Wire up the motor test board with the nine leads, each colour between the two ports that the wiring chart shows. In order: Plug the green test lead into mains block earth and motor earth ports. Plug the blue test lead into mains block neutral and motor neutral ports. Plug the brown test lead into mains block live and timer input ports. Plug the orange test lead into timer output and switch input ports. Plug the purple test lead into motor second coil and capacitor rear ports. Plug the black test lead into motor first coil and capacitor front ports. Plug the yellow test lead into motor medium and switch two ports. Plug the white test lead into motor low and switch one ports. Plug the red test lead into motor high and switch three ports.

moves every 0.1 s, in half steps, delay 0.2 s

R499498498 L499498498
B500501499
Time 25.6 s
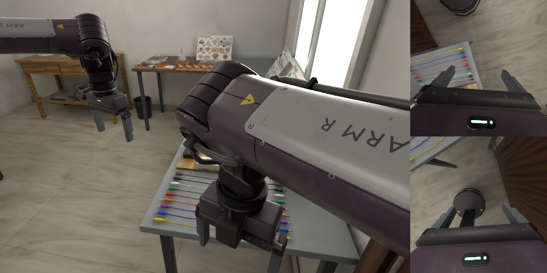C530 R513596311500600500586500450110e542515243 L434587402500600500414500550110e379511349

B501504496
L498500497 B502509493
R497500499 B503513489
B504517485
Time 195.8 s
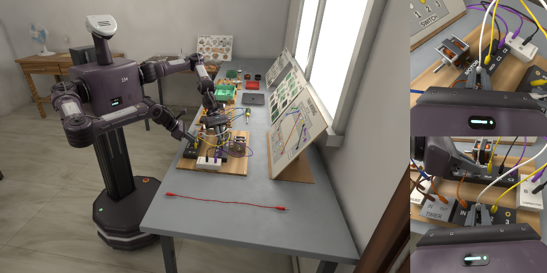C530 R488652496572569507510500400010e389602433 L520653498530569435409500458010e486584614

R497496500 L498494501
R497494500
hold
hold
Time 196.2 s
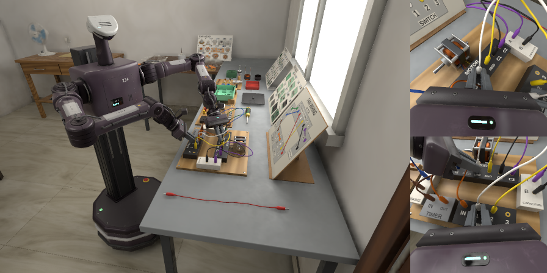C530 R488652496570571507510500401010e390601434 L520653498529571435409499458010e486584614

R497498500 L497496500
R497502500499500498510 L497500500502500499510
R497502500500500500507 L497502500500500500507
hold
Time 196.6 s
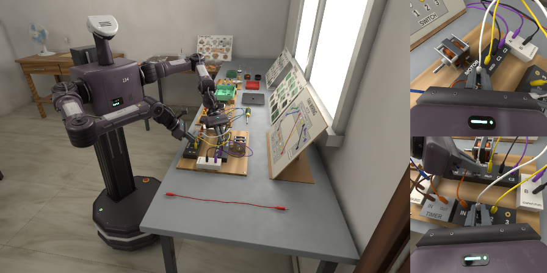C530 R488652496571571507510500401010e390601434 L520653498529571436409500458010e486584614

hold
R497502500
R497500500 L497498500
R494496500 L497496503
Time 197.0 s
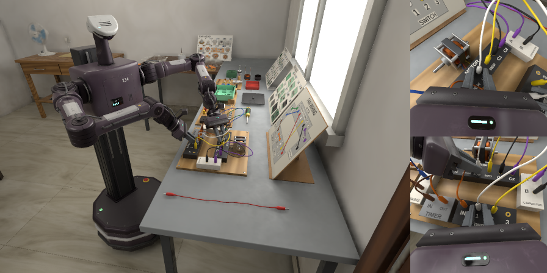C530 R489653496570571507510500400017e390602434 L521653498529571436409499458017e486584614

R480480498 L494488508
R461460497 L489476518
R441434495e475466479 L485454529
R430412494e472450479 L482436534
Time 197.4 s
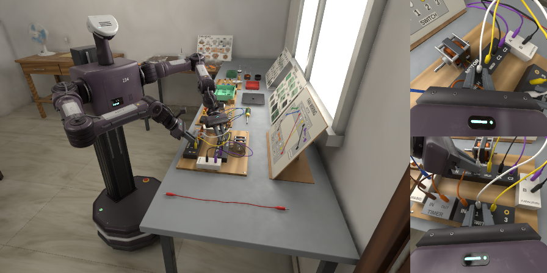C530 R484649496570571507510500400017e388600432 L520651500529571436409499458017e485584617

R432394494e476440484 L483414533
R444388495497498500500e478422490 L485396526
R466392497483488499500e482392500 L492384515502502512500
R485398497469476497500e483380514 L497382505502504524500
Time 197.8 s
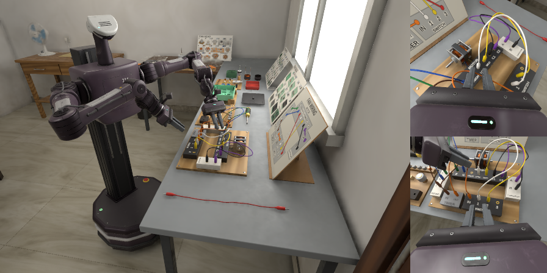C530 R471627494571570507511499401017e382586428 L516633507529570435409500458017e480582625

R494410500459470498500e484388524 L498388501506504532500
R497422500456468498500e488414526 L497400500507504533500
R497444500460470500500e491440521 L496426498507504530500
R497464500469476500500e488448520 L496454498508502525500
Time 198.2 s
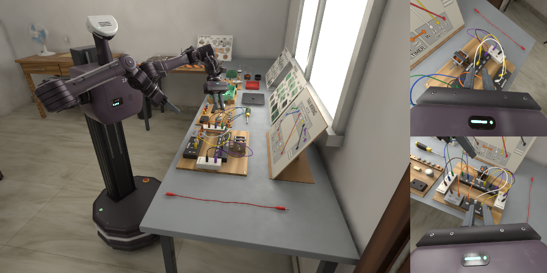C530 R469607494571570502531471409017e378563432 L516609508512577437410481460017e481573619

R497482500482486500500e490468513 L497476497504500515500
Re495490504
hold
hold
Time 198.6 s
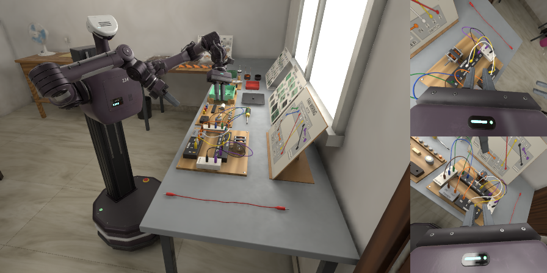C530 R469603494571570500541458419017e376555435 L516603508502580439413472460017e483569614

hold
hold
hold
R496500501 L496500501
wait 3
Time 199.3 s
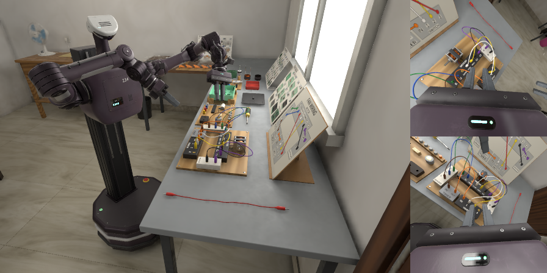C530 R469603494571570500541458419017e376555435 L516603508502580439413472460017e483569614

B502498501
B507494504
B514487509
B522480513
B530473517
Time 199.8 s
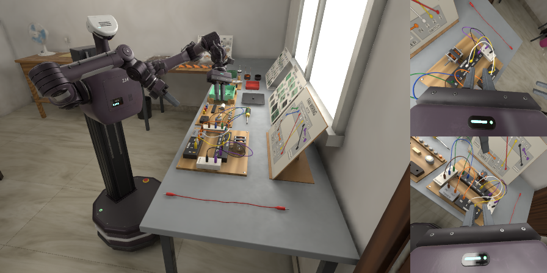C530 R469603493571570500542458419017e378555431 L517603507502579439413472460017e483569611

B536468521
B541464524
B545461526
L497496502 B548459528
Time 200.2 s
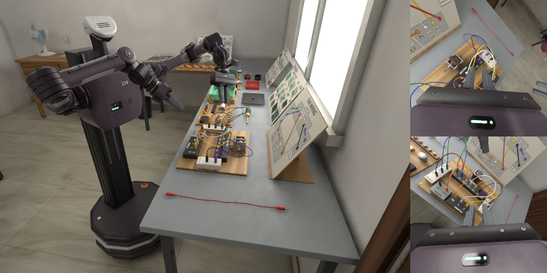C530 R476603480571570504546458422017e389555412 L522603496506580440415472455017e482569598

B549457529
B549457529
B549457528
B548458527
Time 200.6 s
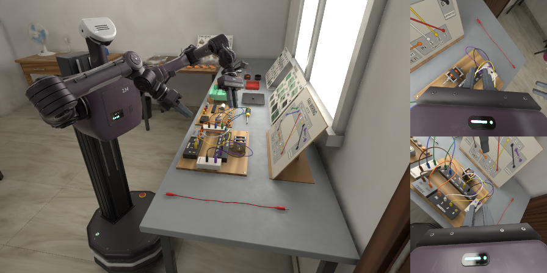C530 R487603462570570511553458426017e407555386 L532603482511580440420472447017e483569580

B544461526
B539466524
B534470520
B528475516
